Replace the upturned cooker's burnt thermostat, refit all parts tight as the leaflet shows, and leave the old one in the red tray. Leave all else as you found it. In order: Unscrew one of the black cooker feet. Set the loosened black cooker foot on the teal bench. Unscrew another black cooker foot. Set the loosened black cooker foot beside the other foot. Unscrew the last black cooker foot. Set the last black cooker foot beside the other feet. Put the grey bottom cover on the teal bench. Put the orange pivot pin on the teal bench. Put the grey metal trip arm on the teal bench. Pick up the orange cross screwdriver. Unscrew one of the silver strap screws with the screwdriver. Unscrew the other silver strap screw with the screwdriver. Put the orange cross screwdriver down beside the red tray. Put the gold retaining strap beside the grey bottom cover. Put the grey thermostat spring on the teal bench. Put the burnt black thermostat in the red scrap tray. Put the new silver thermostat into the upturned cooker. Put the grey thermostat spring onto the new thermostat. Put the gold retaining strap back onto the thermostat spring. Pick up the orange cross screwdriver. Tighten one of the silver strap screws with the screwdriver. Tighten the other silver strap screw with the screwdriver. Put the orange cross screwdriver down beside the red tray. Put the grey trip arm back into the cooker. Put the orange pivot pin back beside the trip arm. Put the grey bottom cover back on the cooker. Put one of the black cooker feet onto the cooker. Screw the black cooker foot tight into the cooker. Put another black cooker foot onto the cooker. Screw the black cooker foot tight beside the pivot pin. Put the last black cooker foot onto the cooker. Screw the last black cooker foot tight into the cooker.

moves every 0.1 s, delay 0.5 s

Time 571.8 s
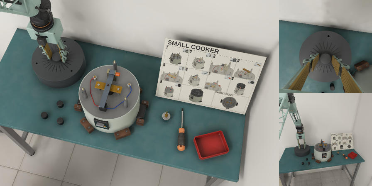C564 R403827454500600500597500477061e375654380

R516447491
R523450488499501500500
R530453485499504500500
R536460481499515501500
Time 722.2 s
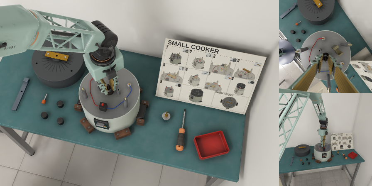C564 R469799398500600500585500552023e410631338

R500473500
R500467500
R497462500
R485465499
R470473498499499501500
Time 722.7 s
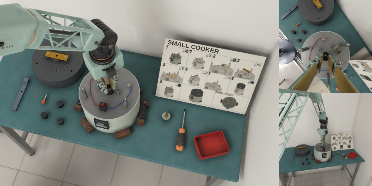C564 R469795398500600500585500552023e409629336

R456484498499497500500
R448493497499497500500
R444500497499497501500
R444503497499497502500
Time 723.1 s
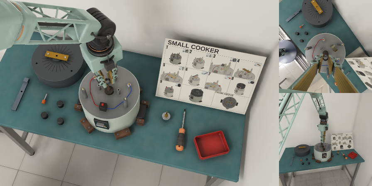C564 R468781398500600501585499552023e404623332

R445506497500497502500
R445508497500497502500
R445510497500496502500
R446514497499496503500
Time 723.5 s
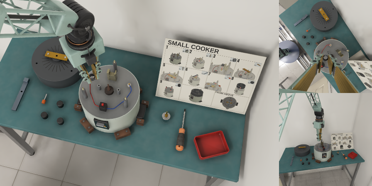C564 R452773398502600501584498555023e392613328

R447519497499497503500
R449522497500497502500
R451526497500497502500
R453530498500497502500
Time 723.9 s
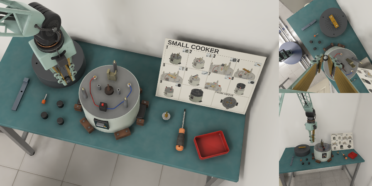C564 R428775396502600501581498558023e379607327

R457535498500497502500
R461540498500497502500
R466545498500497502500
R471548499500497501500
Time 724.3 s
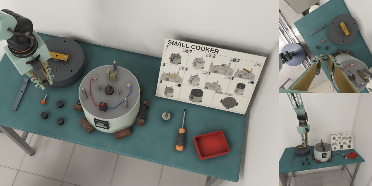C564 R406783395502600500578499562023e369606330

R477550499501498501500
R481552499
R486554498501499501500
R490555500
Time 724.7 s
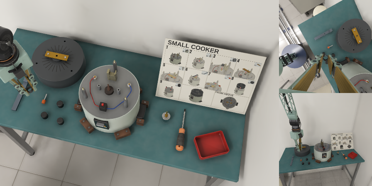C564 R387797394501600500575499566023e364610340

R494552500
R497547499
R499534499
R500520500
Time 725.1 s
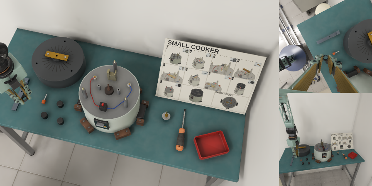C564 R377818394501600499573500568023e363622356

R500508499
R500502500
hold
hold
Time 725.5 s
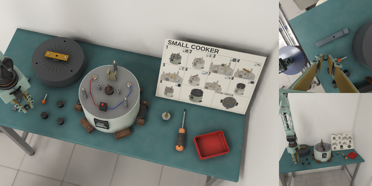C564 R373840394500600499573501569023e366640372

R500502500500500500514
hold
hold
hold
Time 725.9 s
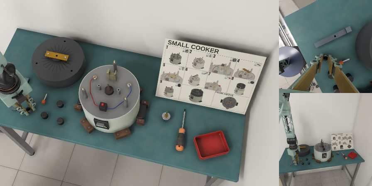C564 R373845393500600500573500569023e367644376

hold
hold
hold
hold
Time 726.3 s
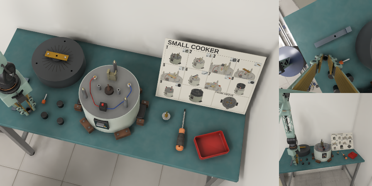C564 R373845393500600500573500569029e367644376

R500488500
R500475500
R501460500
R503453500500500500515
R506447500
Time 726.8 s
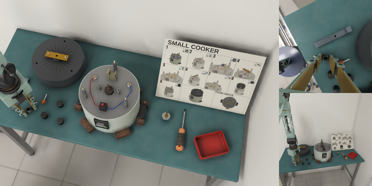C564 R373845393500600500573500569037e367644376

R510446501
R515447502499501501500
R519447501
R524450501499502500500
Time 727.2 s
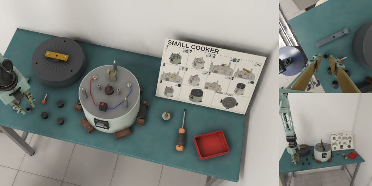C564 R373836394501600500573499569037e365636369

R529454502499503500500
R535458502499504500500
R540461503499503500500
R544466503499503500500
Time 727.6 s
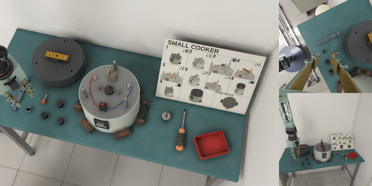C564 R377813394500600501573499568052e363619352

R547471502499503499500
R550476503499503499500
R552479503499503499500
R555484503499504499500
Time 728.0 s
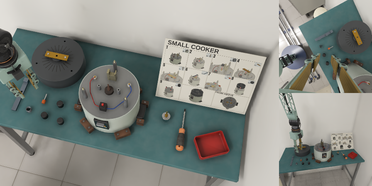C564 R389793394500600501576499565052e364608336

R556487503499504498500
R556490503500503498500
R556493504500503498500
R557496504500503498500
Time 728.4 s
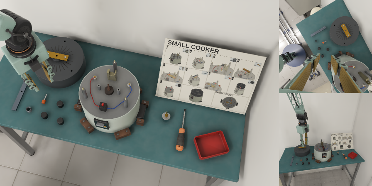C564 R408779395499600501578500562052e371605328

R557498504500503498500
R557502503500503498500
R556507503500503498500
R544515502500502498500
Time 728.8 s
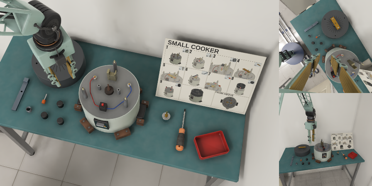C564 R431773396499600500581501558052e382608326

R529520501
R514515501501501497500
R505506501
hold
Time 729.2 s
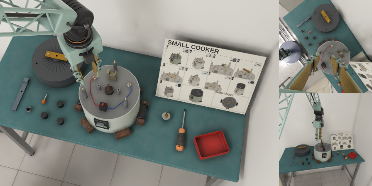C564 R455772398498600500584501554052e395615328

hold
hold
hold
hold
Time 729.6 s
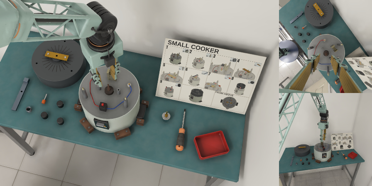C564 R469778398498600500585502553052e404622331

R500504500
R500509500
R500520500
R500528500
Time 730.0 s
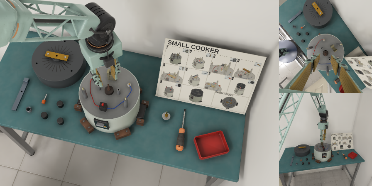C564 R469778398500600500585500552052e403622331

R500533500
R500532500
R500530500
R500528500
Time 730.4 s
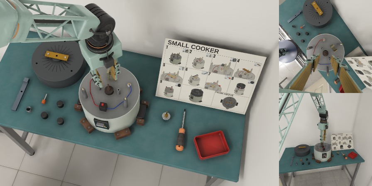C564 R469780398500600500585499552052e404622331

R500520500
R500513500
hold
hold
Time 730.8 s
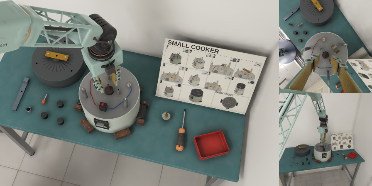C564 R469793398500600500585500552052e408628336

hold
R500500500500500500460
R500500500500500500460
R500500500500500500460
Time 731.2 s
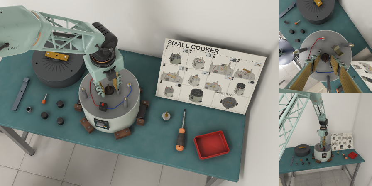C564 R469802399500600500585500552052e411633339

R500500500500500500460
R500500500500500500463
hold
hold
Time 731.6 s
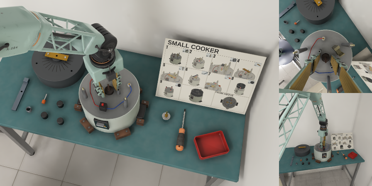C564 R469802398500600500585500552052e411633339

hold
R500490500
R500477500
R500462500
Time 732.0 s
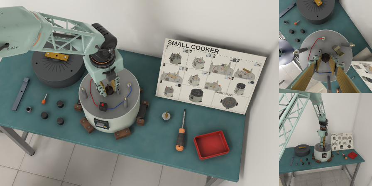C564 R469802398500600500585500552036e411633339

R500455500
R500448500
R502446499
R514455495
R529470489
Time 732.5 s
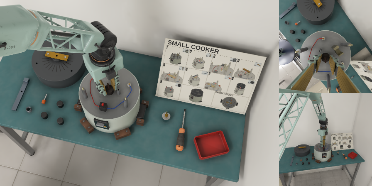C564 R469798398501600501585499552036e410630337

R543485483
R551495479
R554501479
R554502479
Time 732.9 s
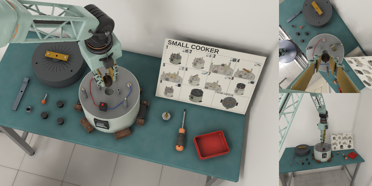C564 R469776398501600501585498552036e402620330

R554503478
R554504478
R553507478
R553508478
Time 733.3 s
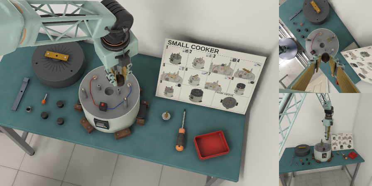C564 R484767392499600500585500553036e409622325

R553510479
R553511479
R552514479
R552516479
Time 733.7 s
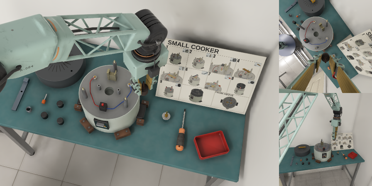C564 R507768383499600501585501553036e423630321

R551519480
R550522480
R548526481
R547531481
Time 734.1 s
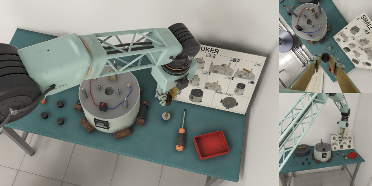C564 R529772374498600500585501553036e437641318

R543535483
R540539484
R535545487
R530550489
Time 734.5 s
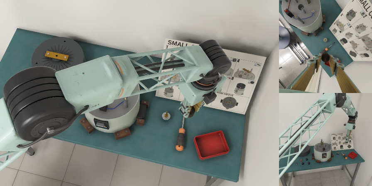C564 R550779365498600500585501553036e452657315

R523554492
R517554494
R510548497
R505539498500500498500
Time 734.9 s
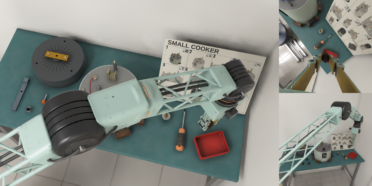C564 R568792358498600500585502553036e465678312

R502521500
R501508500
hold
hold
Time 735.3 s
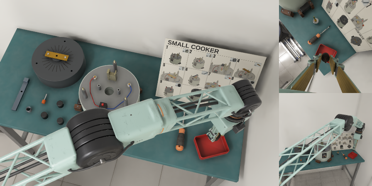C564 R579814354498600500585501553036e474700311

hold
hold
R498510501
R496521501
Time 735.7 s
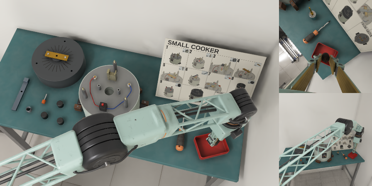C564 R580824353500600500585500553036e475705311

R497531501
R499530500
R500523500
R500513500
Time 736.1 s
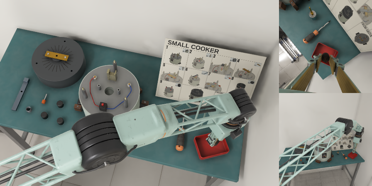C564 R580824353500600500585500553036e475705311

R500505500
hold
hold
R500501500500500500515
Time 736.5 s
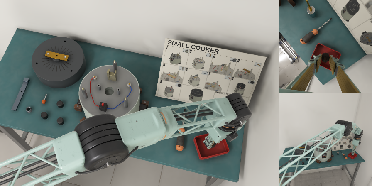C564 R579835353500600500585500553036e476710312

hold
hold
hold
hold
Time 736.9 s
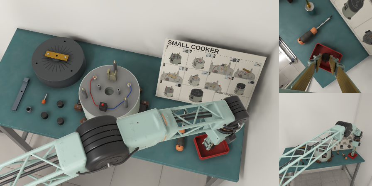C564 R579839353500600500585500553036e476712312

hold
R500489500
R500479500
R500472500
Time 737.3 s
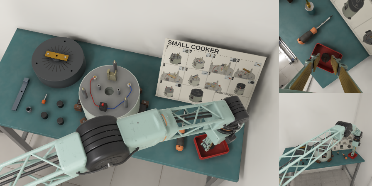C564 R579839353500600500585500553051e476712312

R500474500
R500473500
R498473501
R489477507
R477481515500500501503
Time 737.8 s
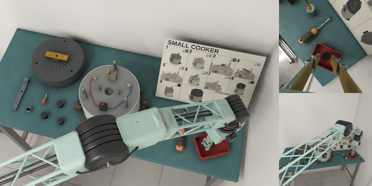C564 R579834353501600500585499553051e476709312

R466489523
R459495527
R456499528
R456499528
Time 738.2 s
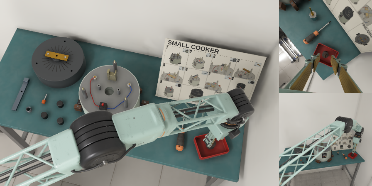C564 R579823354501600500585499553051e474701311

R457499528
R457500528
R456500528
R458501528
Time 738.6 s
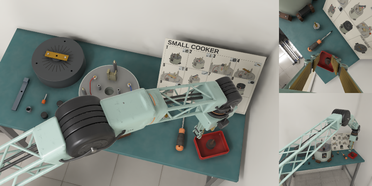C564 R566818362501600501585499552054e467686316

R465505524
R475509517
R486508508
hold
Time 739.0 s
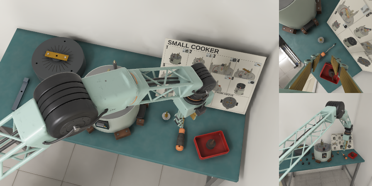C564 R547818374501600500585499552054e457674324

hold
hold
hold
R500500500500500500500
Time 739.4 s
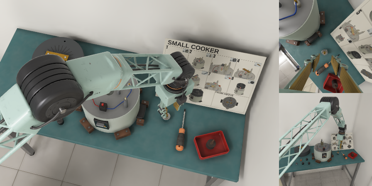C564 R532820384501600500585499552054e449669331

hold
hold
R500504500
R499509501
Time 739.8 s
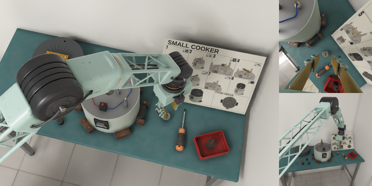C564 R531821385500600500585500553054e450669332

R500521501
R500530500
R500535500
R500532500
R500522500
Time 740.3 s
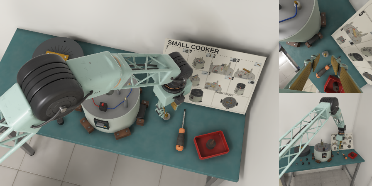C564 R531822385500600500585500553054e450669332

R500514500
R499505500
hold
hold
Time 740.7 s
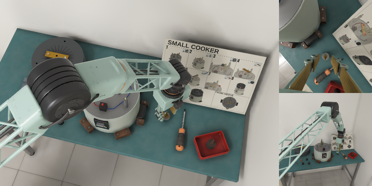C564 R531834385500600500585501553054e452677334

R501499500500500500460
R501500500500500500460
R500500500500500500460
R499500500500500500460
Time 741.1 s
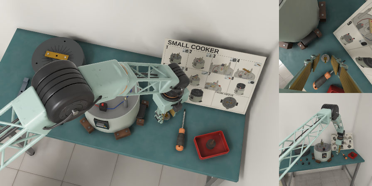C564 R531840385500600500585500553054e454681335

R500500500500500500490
R500500500500500500490
R500500500500500500490
hold
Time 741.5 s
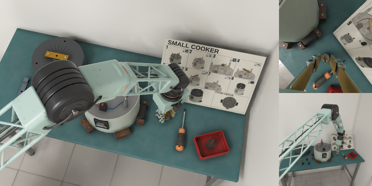C564 R531840385500600500585500553037e454681335

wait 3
R500483500
R500464500
R499449500
R497449500
R495449501
R494446501
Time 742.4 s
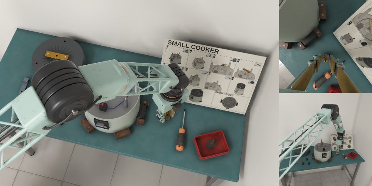C564 R531840385500600500585500553036e454681335

R492448502
R490448502
R487449503
R484450504
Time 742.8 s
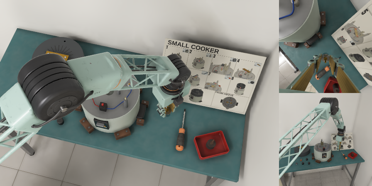C564 R530822385501600501585499553036e449668332

R479452505
R474455505
R466460506
R461467509
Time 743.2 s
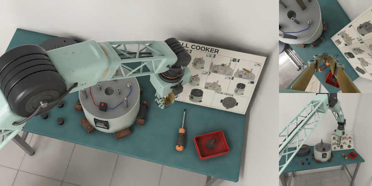C564 R527799386501600501585499552036e442654329

R455477510
R451486511
R448494511
R447498511
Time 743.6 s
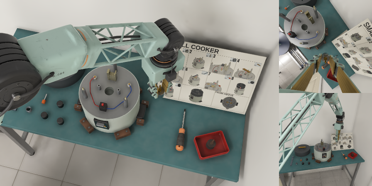C564 R518779388501600501585498552036e431641326

R448501512
R449504511
R455513510
R465524507
